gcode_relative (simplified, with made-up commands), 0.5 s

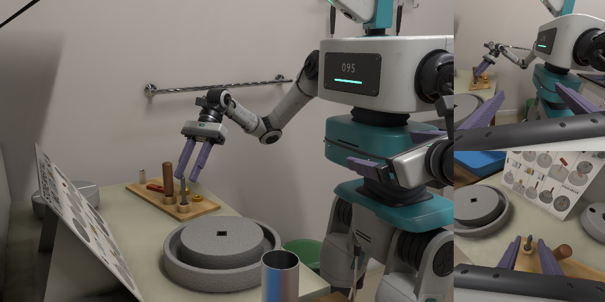R 511 -221 114, 56 37 -74, 55 -83 0, 42. L 247 236 264, -25 -95 -17, -93 19 30, 128. Base. Camera 808 795 476, -37 -89 -27, -92 39 -3

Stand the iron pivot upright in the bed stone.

T1 G91 G1 X16.6 Y11.7 Z-23.0
